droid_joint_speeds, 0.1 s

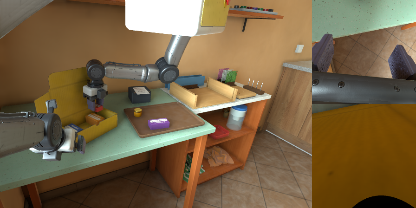R joints 17 10 -52 95 15 -94 56, 394 -27 102, 10 -1 -99, -8 -100 0, 35. L joints -24 63 -37 122 27 -22 0, 227 258 122, 38 -52 -76, -80 -60 0, 94. Torso joints 535. Base. Camera -209 522 485, 42 -80 -42, -87 -49 6

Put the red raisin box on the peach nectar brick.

[0.00, 0.00, 0.00, 0.00, 0.00, 0.00, 0.00, 0.69, 0.00, 0.00, 0.00, 0.00, 0.00, 0.00, 0.00, 0.00, 0.000, 0.000, 0.000, 0.00]
